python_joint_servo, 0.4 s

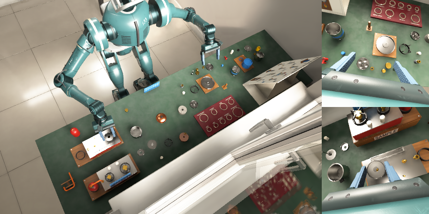R joints 29 57 -21 102 -133 76 29, 543 -405 92, 56 -6 -82, -12 -99 -1, 51. L joints -16 56 31 124 -119 82 9, 407 429 124, 57 -5 -82, -8 -100 0, 110. Torso joints 317. Base. Camera 915 -411 1299, -29 28 -92, 52 85 9
right.servo_j([0.499, 0.994, -0.361, 1.779, -2.316, 1.325, 0.507])
right.gripper.move(0.051)
left.servo_j([-0.274, 0.972, 0.537, 2.169, -2.071, 1.438, 0.160])
left.gripper.move(0.110)
torso.move(0.317)
base.move(0.000, 0.000, 0.000)

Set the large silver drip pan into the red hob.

right.servo_j([0.457, 0.991, -0.365, 1.765, -2.333, 1.275, 0.507])
right.gripper.move(0.047)
